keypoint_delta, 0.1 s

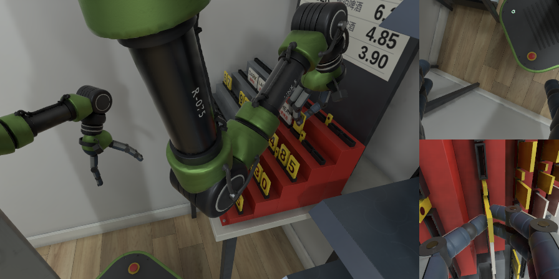R 239 340 525, -14 99 10, -96 -10 -28, 0, tips 0 -9 145, 12 8 146, -12 8 146. L -290 577 565, 44 89 -13, -82 34 -46, 126, tips 0 75 145, 12 -74 147, -12 -74 147. Base. Camera 549, 1 62 78, 100 -1 0

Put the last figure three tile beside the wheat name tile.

R499508500505500500496499498t500513493i500489495m500489495 L500500500 B500500500
